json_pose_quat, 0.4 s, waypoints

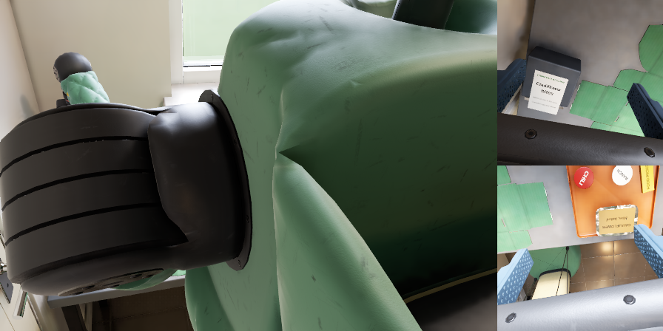R 617 -409 340, 0 0 -100, 0 -100 0, 110. L 846 268 243, 0 0 -100, 0 -100 0, 110. Base. Camera -170 231 926, 71 -33 -62, -36 -93 9
{"right": {"position": [0.617, -0.409, 0.340], "rotation": [0.001, -1.000, 0.000, 0.002], "gripper": 0.110}, "left": {"position": [0.846, 0.268, 0.243], "rotation": [0.001, -1.000, 0.000, 0.001], "gripper": 0.110}, "base": [0.000, 0.000, 0.000]}

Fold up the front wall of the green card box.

{"right": {"position": [0.616, -0.410, 0.341], "rotation": [0.001, -1.000, 0.000, 0.001]}, "left": {"position": [0.845, 0.268, 0.244]}, "base": [-0.065, -0.086, 0.071]}
